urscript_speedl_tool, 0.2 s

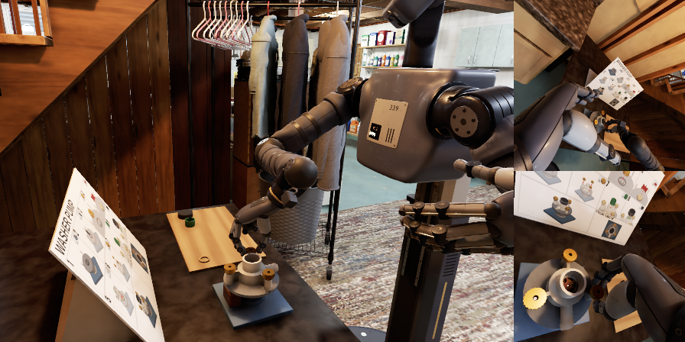R -2 407 696, 0 100 0, -99 0 14, 20, tips 6 28 123, 25 62 125, 6 66 126, -9 43 56, -22 42 51. L 236 138 397, -50 11 86, 76 -41 50, 96, tips 15 12 123, 21 -106 124, 4 -106 125, -13 -107 122, -28 -104 102. Base. Camera 1281, 1 29 96, 100 -3 0

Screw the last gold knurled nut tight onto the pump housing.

speedl(in_tool([0.000, 0.000, 0.000, 0.00, 0.00, 0.00]), a=5) # right
rq_move(165) # right
set_thumb([0.025, -0.013, 0.005]) # right
set_index([-0.002, 0.032, 0.000]) # right
set_middle([-0.002, 0.011, 0.000]) # right
set_ring([0.002, -0.011, 0.019]) # right
set_little([0.004, -0.008, 0.019]) # right
speedl(in_tool([0.000, 0.000, 0.000, 0.00, 0.00, 0.00]), a=5) # left
rq_move(0) # left
set_thumb([0.000, 0.000, 0.000]) # left
set_index([0.000, 0.000, 0.000]) # left
set_middle([0.000, 0.000, 0.000]) # left
set_ring([0.000, 0.000, 0.000]) # left
set_little([0.000, 0.000, 0.000]) # left
set_base([0.000, 0.000, 0.00])
